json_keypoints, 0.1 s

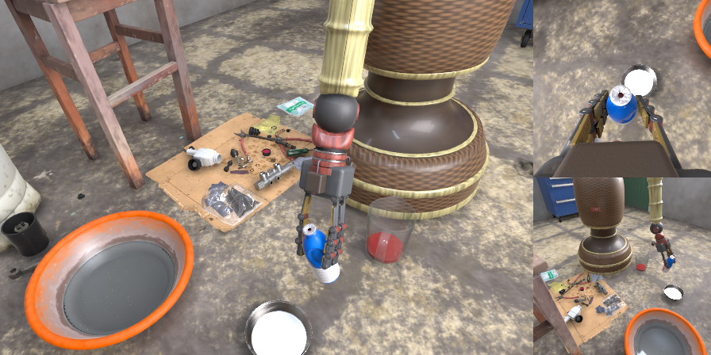R 355 538 241, 18 46 -87, 75 -64 -18, 53. Camera 438 1004 828, 1 -77 -64, -100 4 -6
{"arm": {"points": [333.8, 483.5, 345.2, 327.6, 561.7, 247.3, 382.5, 515.2, 234.0]}}

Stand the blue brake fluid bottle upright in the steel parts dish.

{"arm": {"points": [363.5, 503.2, 311.4, 368.1, 582.7, 215.2, 422.3, 540.5, 207.7]}}
